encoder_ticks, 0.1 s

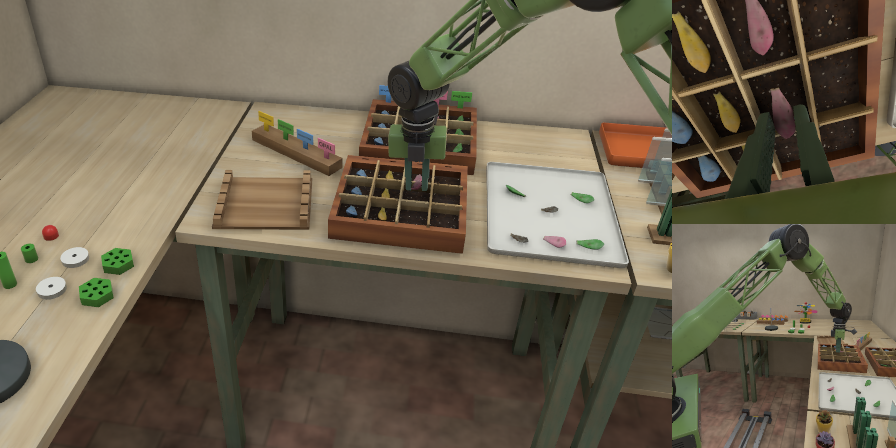R joints -10 48 89 -4 46 48, 927 142 69, -3 -5 -100, -57 -82 6, 22. Torso joints 622. Base. Camera -31 787 831, 72 -35 -60, -43 -90 1
1933,2590,3062,2005,2570,2593,22,622,0,0,2048

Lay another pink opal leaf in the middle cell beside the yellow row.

1934,2600,3069,2003,2552,2580,21,622,0,0,2048
